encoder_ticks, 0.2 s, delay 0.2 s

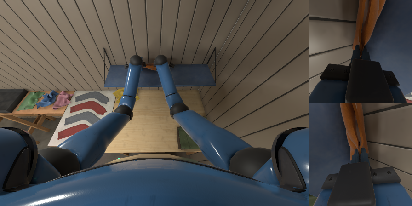R joints -18 44 69 -13 -69 -73, 798 -37 422, 72 1 -70, 70 0 72, 8. L joints -11 41 75 -8 -71 -80, 797 110 421, 72 0 -69, -69 0 -72, 9. Torso joints 837. Base. Head 0 58. Camera 100 0 968, 53 0 -85, 0 -100 0
1847,2548,2838,1899,1260,1216,8,1925,2511,2906,1953,1245,1143,9,837,0,0,2048,2048,2707

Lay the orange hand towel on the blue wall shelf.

1843,2518,2874,1909,1218,1216,8,1922,2483,2937,1959,1200,1142,5,837,0,0,2048,2049,2707
